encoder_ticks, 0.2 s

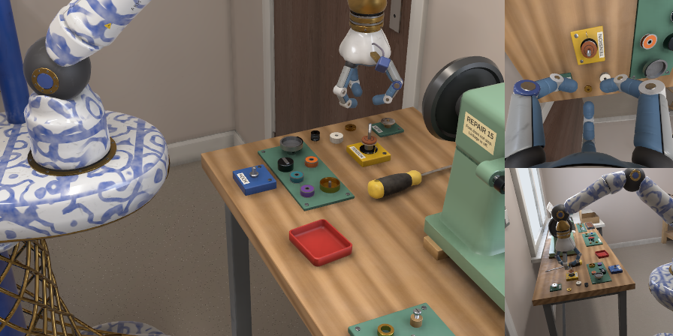R joints 15 40 29 79 -20 65 -141, 599 33 90, 0 0 -100, -92 38 0, 37, tips 0 -27 133, 23 13 133, -23 13 133. Torso joints 499. Base. Camera 306 -1210 738, 6 85 -53, 100 -8 -3
2219,2509,2381,2949,1818,2791,447,37,0,-27,133,23,13,133,-23,13,133,499,0,0,2048

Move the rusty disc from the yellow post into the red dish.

2250,2517,2401,2942,1797,2799,329,37,0,-27,133,23,13,133,-23,13,133,499,0,0,2048
